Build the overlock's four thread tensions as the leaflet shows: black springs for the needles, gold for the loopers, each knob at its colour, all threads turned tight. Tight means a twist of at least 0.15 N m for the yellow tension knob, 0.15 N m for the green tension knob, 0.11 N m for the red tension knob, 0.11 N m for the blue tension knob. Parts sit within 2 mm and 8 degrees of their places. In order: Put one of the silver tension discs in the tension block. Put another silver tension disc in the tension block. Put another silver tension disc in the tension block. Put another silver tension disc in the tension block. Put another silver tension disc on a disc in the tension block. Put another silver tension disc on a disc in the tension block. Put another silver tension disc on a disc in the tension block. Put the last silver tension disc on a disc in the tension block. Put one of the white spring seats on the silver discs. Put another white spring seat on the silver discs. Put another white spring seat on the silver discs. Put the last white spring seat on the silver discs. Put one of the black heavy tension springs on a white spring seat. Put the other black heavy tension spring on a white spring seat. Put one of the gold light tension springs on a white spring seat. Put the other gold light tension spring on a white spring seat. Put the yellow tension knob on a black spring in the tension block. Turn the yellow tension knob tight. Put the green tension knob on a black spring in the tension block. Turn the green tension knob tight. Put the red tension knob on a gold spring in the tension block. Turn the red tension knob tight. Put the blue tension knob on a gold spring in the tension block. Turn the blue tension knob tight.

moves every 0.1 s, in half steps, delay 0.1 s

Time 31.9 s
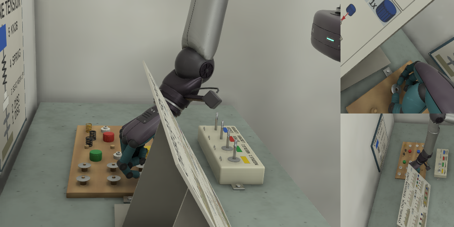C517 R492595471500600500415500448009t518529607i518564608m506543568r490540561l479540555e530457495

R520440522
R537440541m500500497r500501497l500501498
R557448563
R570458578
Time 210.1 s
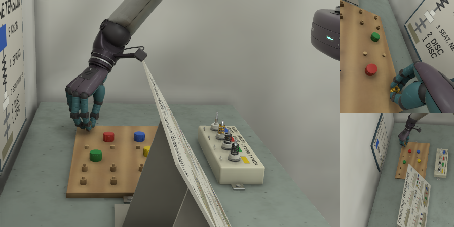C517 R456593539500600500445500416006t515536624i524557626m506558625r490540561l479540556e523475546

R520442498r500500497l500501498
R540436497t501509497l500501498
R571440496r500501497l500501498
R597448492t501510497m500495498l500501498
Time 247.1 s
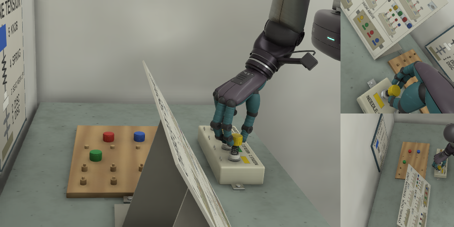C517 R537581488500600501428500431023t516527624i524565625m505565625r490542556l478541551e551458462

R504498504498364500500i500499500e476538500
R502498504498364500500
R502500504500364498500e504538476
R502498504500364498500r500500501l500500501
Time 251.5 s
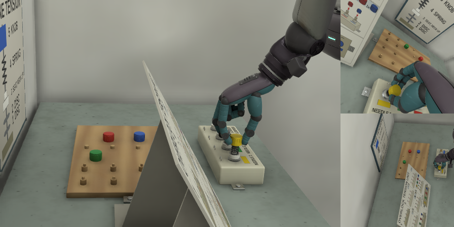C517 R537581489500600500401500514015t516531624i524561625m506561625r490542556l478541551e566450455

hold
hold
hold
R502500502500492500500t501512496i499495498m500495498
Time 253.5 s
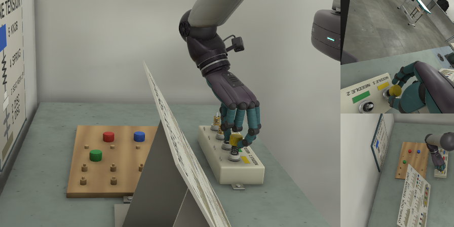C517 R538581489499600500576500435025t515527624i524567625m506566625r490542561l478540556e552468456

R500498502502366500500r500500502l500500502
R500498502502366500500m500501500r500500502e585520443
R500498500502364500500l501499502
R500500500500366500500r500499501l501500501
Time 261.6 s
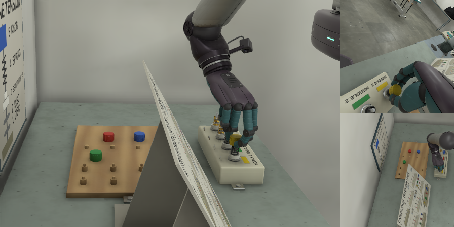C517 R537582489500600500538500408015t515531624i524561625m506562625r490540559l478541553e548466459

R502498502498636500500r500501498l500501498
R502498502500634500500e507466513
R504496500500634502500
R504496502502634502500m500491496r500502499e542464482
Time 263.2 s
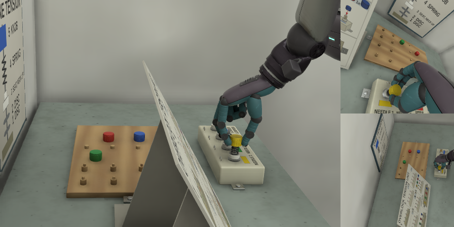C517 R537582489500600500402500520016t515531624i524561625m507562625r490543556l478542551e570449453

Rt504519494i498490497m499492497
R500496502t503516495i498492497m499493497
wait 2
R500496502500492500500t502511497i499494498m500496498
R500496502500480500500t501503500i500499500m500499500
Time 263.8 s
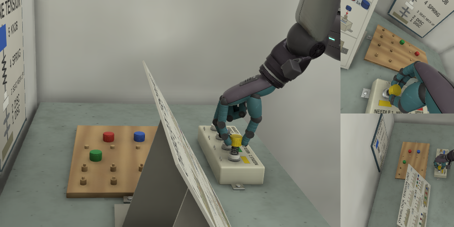C517 R537582489500600500402500519016t515530624i524561625m506562625r490543556l478542551e570449453

R500496502500446500500t500499500i500502500m500502500
R500496502500410500500t500497500i500504500m500504500e427526530
R502498502498386500500t499497499i500504500m500504500
R504500502498376500500t499499499
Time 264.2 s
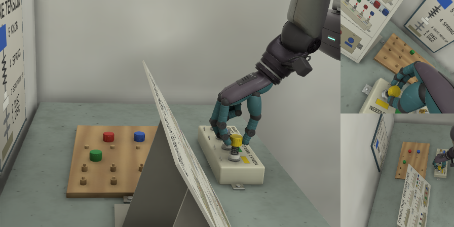C517 R537581489500600501404500473024t516525625i525565625m506565625r490543556l478542551e559453458

R506500501498372498500e429542536
R506500501498372498500t500501500i500501500m500501500r500498502l500499501
R506500503498372498500r500498503e463536515
R504500504498372498500l500499501
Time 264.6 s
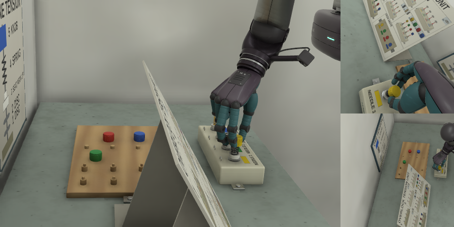C517 R537581488500600501443500418026t516525624i525566625m506567625r490541557l478541551e550458462

R503500506498370500500t499501500r500500502l500500501e487536491
R501498506500370500500r500500502l501500501
R502498504500370500500l501500501e513536469
R502500504500370498500i499500500r500500503l500500502
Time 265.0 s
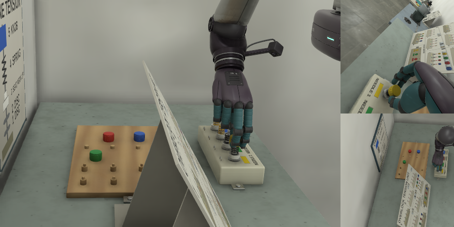C517 R537581488499600500528500404025t515526624i525567625m506567625r490541560l478541553e548465460

R502500504500372498500r500500504l501497503
R502500502500372498500m501500500r500500504l501497504e542532451
R500498502500372500500l501499503
R502500502502372500500r500500502l500500502
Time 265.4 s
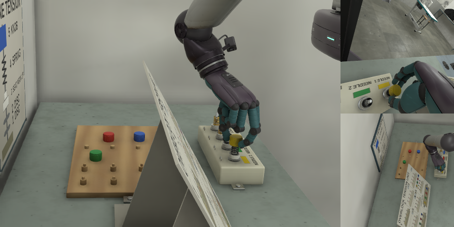C517 R537581489500600500588500453025t515526624i524567625m506567625r490541564l479538557e555470452

R500500502502372500500
R500500500500378500500l500500501
R500498500500412500500l500500501e561514463
hold
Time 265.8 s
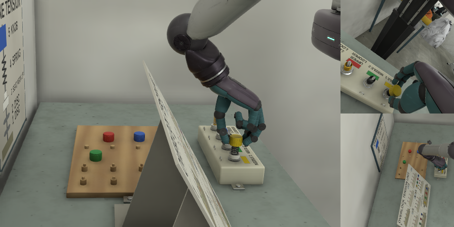C517 R537581489500600499597500524025t515526624i524567625m507567625r490541566l479538558e567472444

Rl500501501
hold
hold
hold
hold
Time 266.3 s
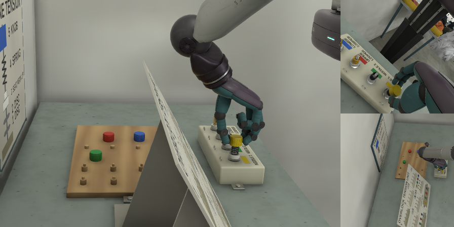C517 R537581489500600500596500529025t515526624i524567625m507567625r490541566l478539559e569473443

R504500500
hold
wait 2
R502500502500506500500t500505500i500495500m500495500
R502500502500518500500
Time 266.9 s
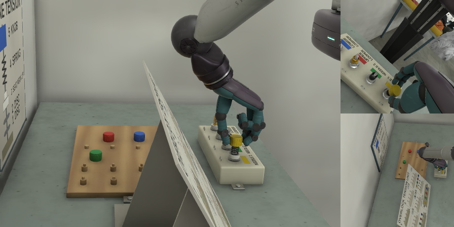C517 R537581488500600500596500528023t515527624i524566626m507566625r490541566l478539559e569473443

R502500502500542500500t500505500i500495500m500495500
R502498502500566500500t501504499i500498499m500499499
R502498502500580500500t502513496i499495498m499495497r500500498l501500498
R502498502498584500500t504521493i498491497m499491496r500500497
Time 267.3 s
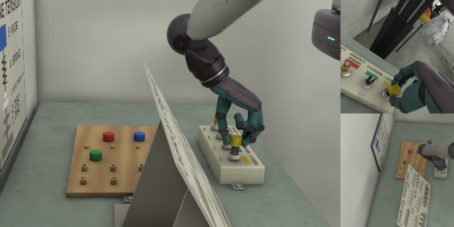C517 R537581488500600501600500494018t513530624i524562625m506563625r490541565l479539559e562472447

R502498502498578500500t505522492i498490497m499490496l501500497
R504498502498572500500t505522493i498489497m500490496r500500497e466494525
R504498502500568500500r500500497l500500498
R504498502500566500500i498489496l500500498
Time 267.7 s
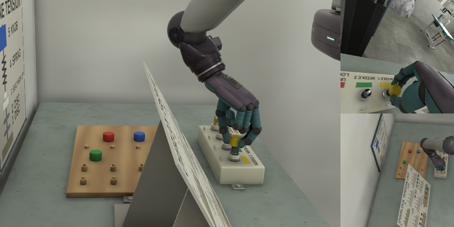C517 R537581488500600500587500450016t512531624i524562625m507562625r490541561l479539556e555471452

R504498502500566500500t507522492m499490496r500500497l500500498
R502498502500564502500
R502498502500564502500r500501497l500501498
R502498502500566502500
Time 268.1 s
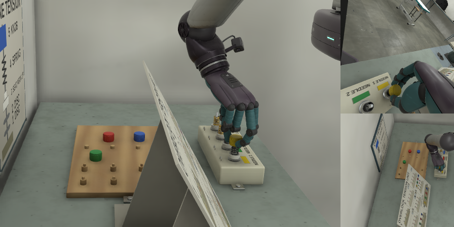C517 R537581489500600500560500420016t512531624i523561625m506562625r491541558l479540553e550468457

R504498502498566500500
R502498502500566500500t509523492r499501499l500501499e488486517
R502498502500564500500
R502498502500562500500
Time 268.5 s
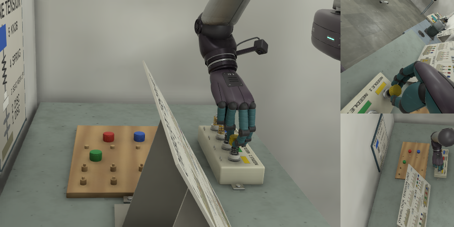C517 R537581489500600500529500404016t511531624i524561625m506563625r490542557l478541552e548465460

R502498502500550502500t510523492i498491497r500501499l500501499
R502498502500536502500
R502498502500526502500
R500498502500524500500e502496500
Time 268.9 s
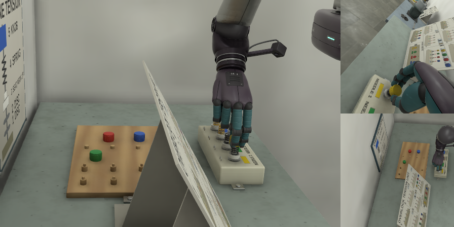C517 R538581489500600500500500400015t511531624i524560625m506563625r490543556l478542551e547463462

R500498502500524500500t512522492m500488495
R500498502500522500500
R502498502500522500500
R502498502500522500500
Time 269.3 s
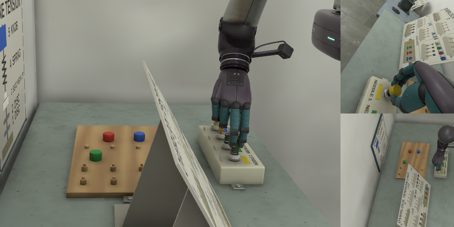C517 R538581489500600500485500401015t511532624i524560625m507563625r490543556l478542551e547462463

R502498502500496500500
Rt513522492
hold
hold
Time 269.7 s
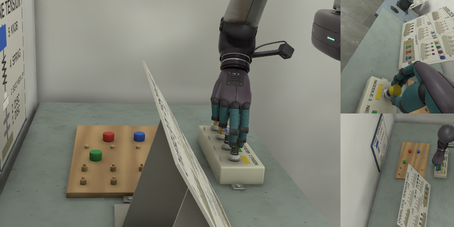C517 R537581489500600500487500401015t513531624i524561625m507563625r490543556l478542551e547462463

hold
Rt508515496i498493498m499492497
Rt502503499i500498499m500498499
Rt500498500i500502500m500501500
Rt500497500i500504500m501503500
Rt500494500i500507500m500506500r500500501l500500501
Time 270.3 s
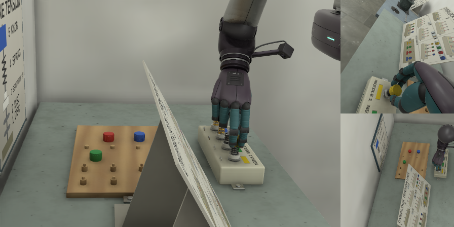C517 R538581489500600500487500401019t513529624i524562625m507565626r490543556l478542551e547462463

R502500502t501493500i499509500m500508499r500500503l501498503
Rt502495500i499506500m500505499r500499503l501497504
Rm500501500r500498506l500499504
R502496502r500499504l500500503
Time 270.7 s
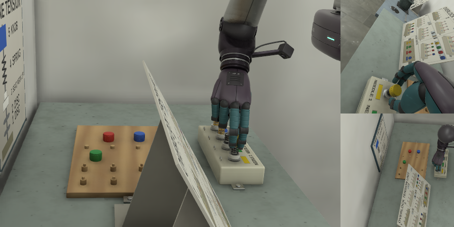C517 R538581489500600500487500401033t514523624i524571625m507572625r490542559l479540554e547462463

R502488502r500500504l500500503
R502478502r500500502
R502468502r500500502l500500502
R492464503500502500500r500500502e520470500
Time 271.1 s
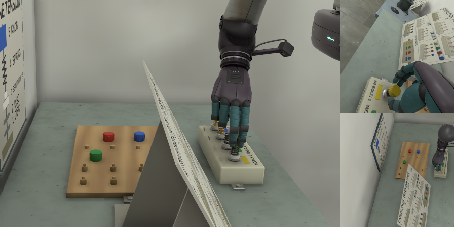C517 R538580489500600500487500401033t514523624i523571625m507571625r490541564l478540558e548460463

R465464505500506500500l501500501e514472505
R431472510500514500500r500499501e501482510
R398484515500520500500l501499501
R378494520500526500500
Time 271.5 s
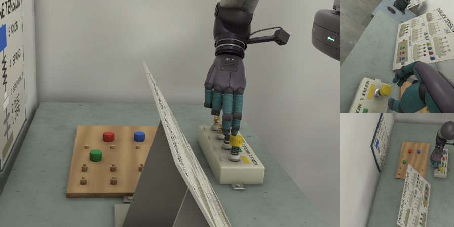C517 R532574489500600500484500401033t514522624i523571625m507571625r490541566l479540559e550455464

R368502521500528502500e463520529
R366506521500528502500e462528527
R366512521500528502500e460534525
R366514519500528502500e460538527
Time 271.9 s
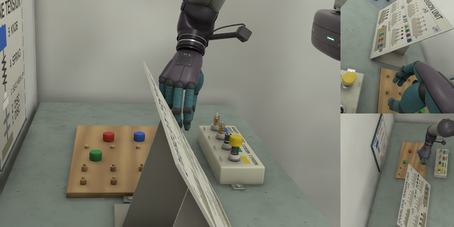C517 R509574492501600500468500405033t514522624i523571625m507571625r490540566l479539560e544458469

R368520519500528502500e457544530
R370528519500528502500e457550530
R372538519500528502500e455562532
R384546518500528502500
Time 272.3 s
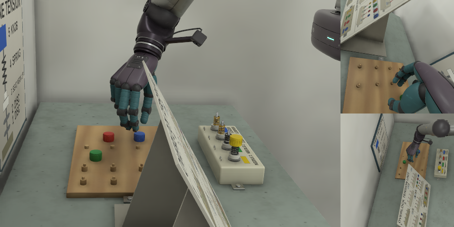C517 R482578495501600500450501413033t514522624i523571625m507571625r490540566l479539560e534468475

R413552513500524502500
R445548507500520502500
R476534504
R492518503
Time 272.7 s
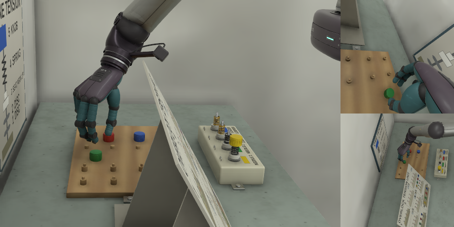C517 R467587497501600500439501421033t514522624i523571625m507571625r490540566l479539560e529477479

R500508502
R502502502500500502500
hold
hold
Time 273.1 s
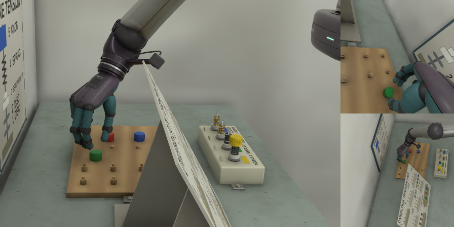C517 R466589497500600500438500422033t514522624i523571625m507571625r490540566l479539560e529478479

R502498500
hold
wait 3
R500512500
R500524500
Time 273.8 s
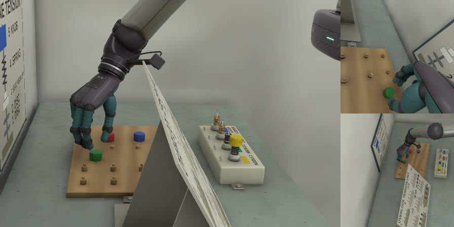C517 R466589497500600500438500422033t514522624i523571625m507571625r490540566l479539560e529478479

R500534500
R502532502
R502524500
R502516502
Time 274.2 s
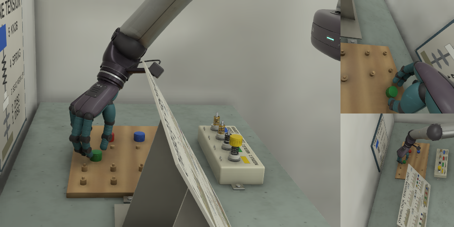C517 R466594497500600500438500422033t514522624i523571625m507571625r490540566l479539560e528481480

R502508502
hold
hold
hold
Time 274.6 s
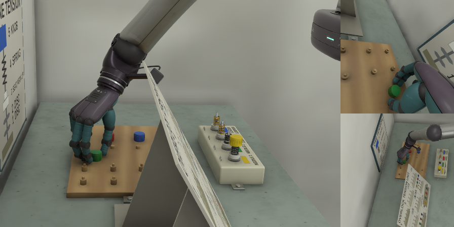C517 R466596497500600500438500422033t514522624i523571625m507571625r490540566l479539560e527483480

Rt501504500i500496500m500495500
hold
Rm500495500
Rt500503500i500496500m500495500
Rm500495500
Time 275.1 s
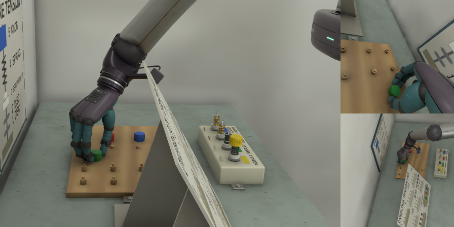C517 R466596497500600500438500422025t515526624i523567625m507565625r490540566l479539560e527483480

Rt500503500i500496500m500495500
Ri500496501m500499500
Rt500498500i500496500
Rt499500500i500499500m499499499
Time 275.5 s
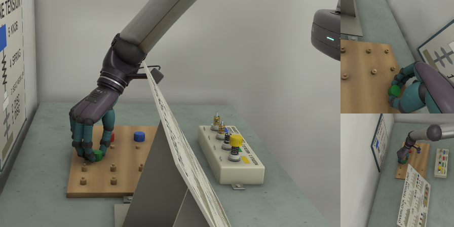C517 R466596497500600500438500422020t515527624i524563626m507562626r490540566l479539560e527483480

Rt500506499i500498499m499496499r500500499l500500499
Rt501512498i500497499m500494498r500500497l500500497
Rt501507499i500498499m500497499
R502494500t501507499i499497499m500496499r500500497l501500497
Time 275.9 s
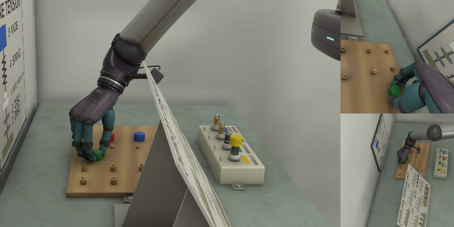C517 R466596497500600500438500422017t515529624i524562625m506561625r490540564l479539557e527483480

R502486500t501508498i499496499m500495498r500500497
R502472502t501509498r500500497l501501498
R502458502t501511498i499494499m500494498r500500497l500500498
R514446503500488500500t501511497r500500497l500500498e511466493
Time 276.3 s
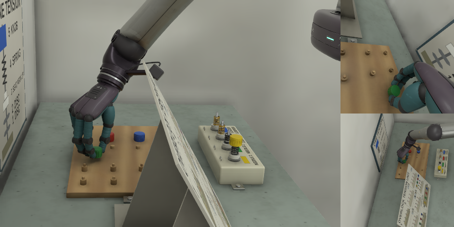C517 R466592497500600500438500422017t515529624i524562626m507560625r490540560l479540555e528480480

R530434503500468500500i499494498l500500498e510464495
R560434507500442500500t501512497m499493498r500501498l500501498e508468499
R591440510500418500500t501513497i499494498m499493497
R617454512500404498500t501515496i499493498m499492497l500501499
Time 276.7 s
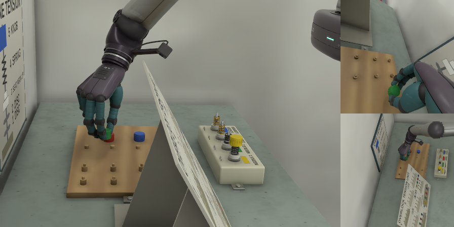C517 R474581498499600500464500407016t515529624i524561625m506560626r491540558l479540552e530473479

R629464513500396498500r499501499l500501499
R634472512498394498500
R635480514498394498500r499501499l500501499
R635486514500394498500
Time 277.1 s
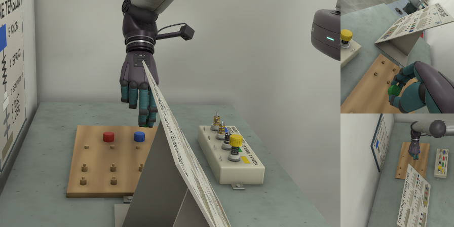C517 R497576500499600500526500404016t515529624i524561625m505559626r490541557l478541551e533469476

R637490512500394498500e541498441
R637494512500394496500r500502499e552498430
R637498512500394496500e561500427
R623502513500402498500e566498427
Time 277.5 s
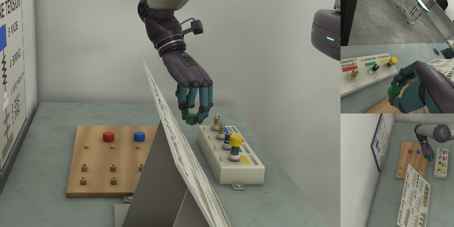C517 R521575502499600500579501439016t515529624i524561625m505559626r490543556l478542551e542468465

R603508511500416498500
R569510510500440498500
R538512507500466498500
hold
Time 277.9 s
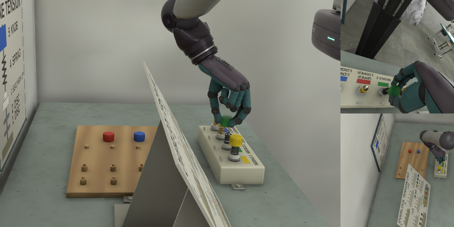C517 R535576503499600499597500476016t515529624i524561625m505559626r490543556l478542551e551468456

hold
hold
R502500500
hold
hold
